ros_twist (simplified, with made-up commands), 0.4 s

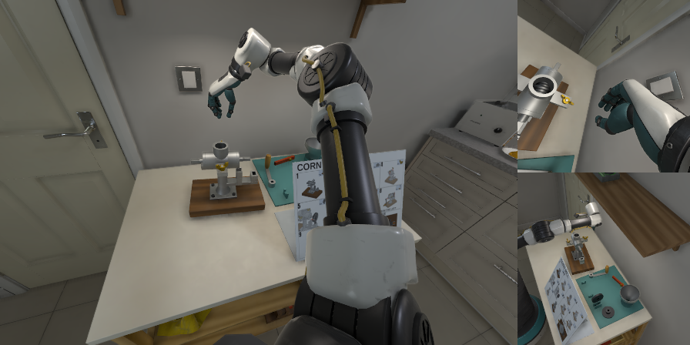R 574 -510 297, 5 -17 -98, 78 63 -7, 17, tips 15 31 124, 21 63 125, 4 63 125, -12 64 121, -28 66 109. Base. Head -52 34. Camera 100 -79 549, 45 -64 -62, -78 -62 8

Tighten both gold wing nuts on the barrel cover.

twist: {linear: {x: 0.004, y: 0.015, z: 0.005}, angular: {x: -0.01, y: 0.00, z: 0.00}}
gripper: {position: 0.017}
thumb: {thumb_x: 0.000, thumb_y: 0.000, thumb_z: 0.000}
index: {index_x: 0.000, index_y: 0.000, index_z: 0.000}
middle: {middle_x: 0.000, middle_y: 0.000, middle_z: 0.000}
ring: {ring_x: 0.000, ring_y: 0.000, ring_z: 0.000}
little: {little_x: 0.000, little_y: 0.000, little_z: 0.000}
cmd_vel: {linear: {x: 0.098, y: 0.169}, angular: {z: -0.215}}
head: {pan: 0.00, tilt: 0.00}
